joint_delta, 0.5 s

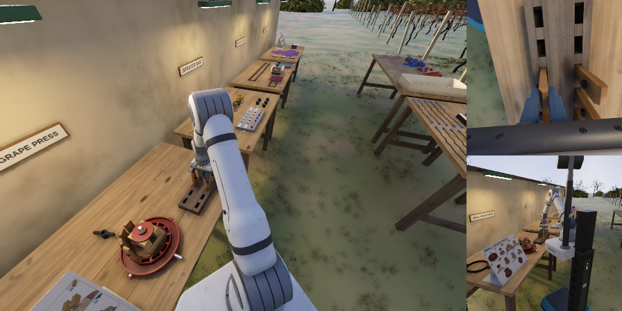R joints 8 44 102 0 34 -136, 602 -77 133, 1 0 -100, 79 61 1, 12. Torso joints 605. Base. Camera -4 108 844, 64 -38 -67, -50 -86 0

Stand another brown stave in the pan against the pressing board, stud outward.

R499469504500528504488 B500500500
